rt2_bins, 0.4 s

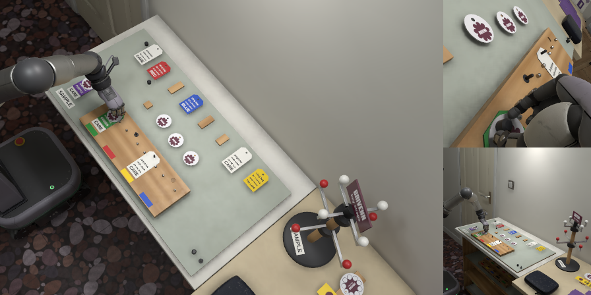R 402 -322 55, 1 0 -100, 0 -100 0, 9, tips 12 24 104, 13 56 106, 6 37 60, -8 34 53. Base. Camera 118 -1003 1314, 35 26 -90, 76 -63 11

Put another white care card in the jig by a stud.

0 141 138 143 128 128 128 119 128 112 128 128 142 128 128 128 129 128 128 129 128 128 128
